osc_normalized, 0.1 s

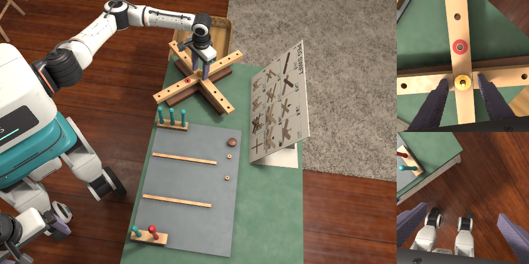R 436 -61 328, 0 0 -100, 0 -100 0, 128. L 124 713 109, 0 0 -100, -100 1 0, 54. Base. Camera 766 149 1172, -35 31 -88, 63 78 2

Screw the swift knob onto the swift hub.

[0.000, 0.000, 0.000, 0.000, 0.000, 0.000, -1.00, 0.017, -0.003, 0.061, 0.000, 0.000, 0.018, 0.16, 0.000, 0.000, 0.000]
